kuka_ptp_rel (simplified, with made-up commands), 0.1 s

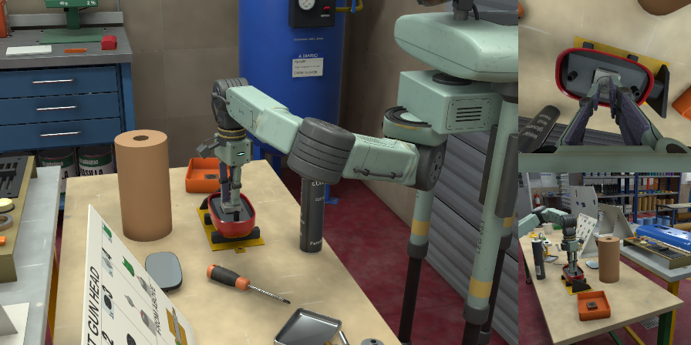R joints -42 109 79 121 69 89 -97, 592 -150 95, 0 0 -100, 29 -96 0, 15. Torso joints 621. Base. Camera 805 1086 690, -20 -90 -39, -98 21 1

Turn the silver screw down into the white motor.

PTP_REL {A1 -0.02, A2 0.87, A3 0.41, A4 -0.05, A5 -0.49, A6 -0.73, A7 -6.77}
